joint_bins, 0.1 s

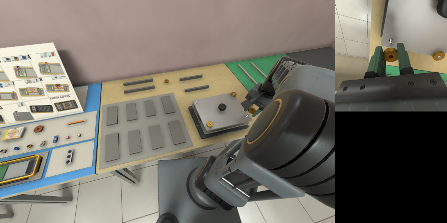R joints 41 -7 121 0 66 -165, 301 -210 120, 0 0 -100, 83 56 0, 25. Torso joints 385. Base. Head -4 54. Camera 13 161 548, 58 -4 -81, -7 -100 0

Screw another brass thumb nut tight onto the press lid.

128 129 130 128 125 128 54 128 128 128 128 128 128
